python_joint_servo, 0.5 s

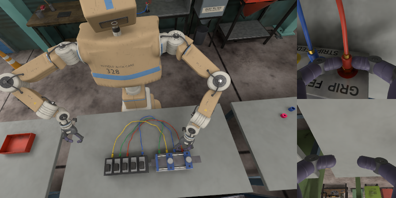R joints 86 64 -115 119 -48 -38 53, 390 -379 104, 43 -6 -90, 15 99 1, 28, tips 0 -22 130, 0 22 131. L joints 78 42 -116 81 -30 -9 39, 486 297 32, 35 -20 -91, 2 98 -21, 11, tips 0 15 130, 0 -13 131. Torso joints 521. Base. Camera 623 128 963, -51 -2 -86, 7 100 -6
right.servo_j([1.499, 1.114, -2.010, 2.071, -0.837, -0.655, 0.921])
right.gripper.move(0.028)
right.move_thumb(0.000, -0.022, 0.130)
right.move_index(0.000, 0.022, 0.131)
left.servo_j([1.356, 0.735, -2.032, 1.421, -0.519, -0.148, 0.675])
left.gripper.move(0.011)
left.move_thumb(0.000, 0.015, 0.130)
left.move_index(0.000, -0.013, 0.131)
torso.move(0.521)
base.move(0.000, 0.000, 0.000)

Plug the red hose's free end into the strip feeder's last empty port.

right.servo_j([1.497, 1.113, -2.011, 2.070, -0.835, -0.655, 0.920])
left.servo_j([1.485, 0.865, -2.048, 1.670, -0.607, -0.217, 0.740])
left.gripper.move(0.040)
left.move_thumb(0.000, 0.028, 0.130)
left.move_index(0.000, -0.028, 0.130)
